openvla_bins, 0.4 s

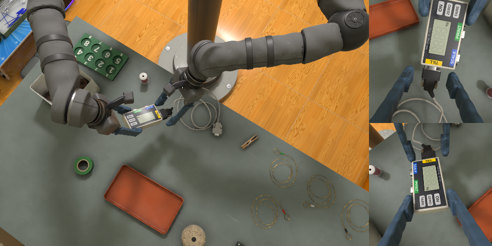R -162 -5 851, 33 12 93, 48 83 -28, 59. L -58 -36 910, -49 52 70, -49 -83 28, 62. Camera 989, 0 -24 -97

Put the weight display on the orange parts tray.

128 129 128 128 129 130 101 149 106 99 128 128 128 127
